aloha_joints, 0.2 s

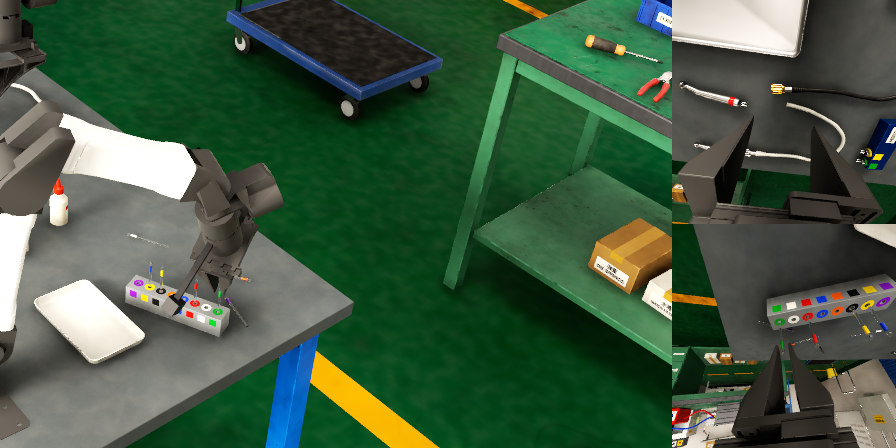R joints -18 11 102 46 69 -42, 427 -384 85, 42 23 -87, -47 88 1, 13. L joints 0 27 75 81 88 0, 397 295 109, -4 -3 -100, 0 100 -3, 75. Camera -412 -1332 1148, 61 54 -58, 73 -67 14
[0.003, 0.467, 1.304, 1.412, 1.544, -0.002, 1.00, -0.312, 0.189, 1.781, 0.808, 1.209, -0.727, 0.17]

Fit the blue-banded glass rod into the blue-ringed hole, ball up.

[0.003, 0.467, 1.304, 1.412, 1.544, -0.002, 1.00, -0.308, 0.160, 1.745, 0.865, 1.211, -0.722, 0.17]
